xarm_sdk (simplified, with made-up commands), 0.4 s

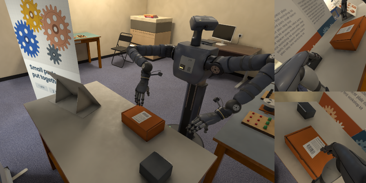R 522 -18 962, -16 2 -99, 91 38 -14, 96, tips 15 -12 123, 21 104 125, 4 107 125, -12 107 121, -27 101 104. L 478 370 942, 26 -15 -95, -82 48 -31, 96, tips 15 12 123, 21 -106 124, 4 -106 125, -13 -107 122, -27 -103 103. Base. Camera 1182 673 1559, -57 -66 -49, -77 63 3
right.set_servo_cartesian([522.3, -18.3, 961.9, -172.1, -4.8, 112.0])
right.set_gripper_position(850)
right.move_thumb(15.2, -12.3, 122.6)
right.move_index(20.8, 103.9, 124.8)
right.move_middle(3.9, 106.9, 124.8)
right.move_ring(-12.3, 107.3, 121.3)
right.move_little(-27.0, 100.9, 104.0)
left.set_servo_cartesian([478.3, 370.0, 942.3, -162.2, 0.1, -120.0])
left.set_gripper_position(850)
left.move_thumb(14.8, 12.4, 122.9)
left.move_index(21.0, -106.0, 124.0)
left.move_middle(3.8, -106.4, 125.2)
left.move_ring(-12.5, -107.1, 121.6)
left.move_little(-27.5, -103.0, 103.0)
base.move(0.0, 0.0, 0.0)

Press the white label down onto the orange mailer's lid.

right.set_servo_cartesian([517.4, -102.6, 995.4, -171.8, -4.8, 112.1])
right.move_thumb(15.2, -12.4, 122.6)
right.move_index(20.8, 105.8, 124.1)
right.move_middle(4.5, 106.6, 124.7)
right.move_ring(-12.2, 107.5, 121.2)
right.move_little(-27.8, 104.0, 101.8)
left.set_servo_cartesian([478.1, 369.8, 942.1, -162.2, 0.1, -120.0])
left.move_thumb(14.9, 11.5, 123.0)
left.move_index(20.9, -106.0, 124.1)
left.move_middle(3.9, -105.9, 124.6)
left.move_ring(-12.5, -106.5, 121.5)
left.move_little(-27.8, -104.6, 102.5)
base.move(-0.2, 0.0, 0.0)
